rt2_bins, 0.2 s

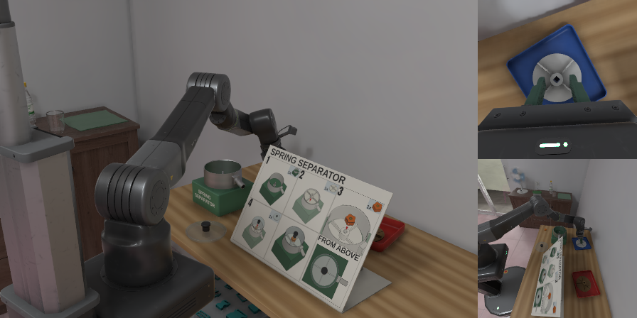R 848 139 53, 31 -16 -94, -47 -88 0, 43. Base. Camera -568 -758 777, 74 57 -37, 61 -79 0

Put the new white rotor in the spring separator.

0 128 128 118 128 128 128 156 128 128 128
